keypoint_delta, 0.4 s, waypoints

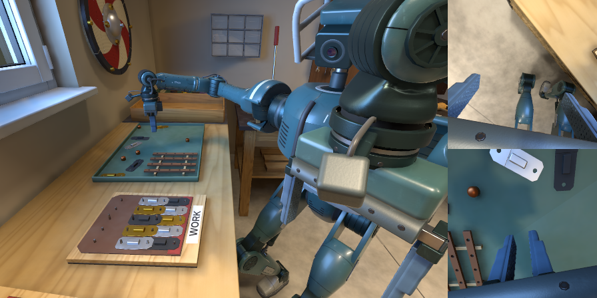R -294 363 888, 1 100 -1, -22 1 98, 19. L 125 205 167, 0 100 0, -58 0 82, 110. Base. Camera 455, 1 46 89, 100 -2 0

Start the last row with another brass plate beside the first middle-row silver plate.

R474504652500500502495499500 L500500500 B500500500
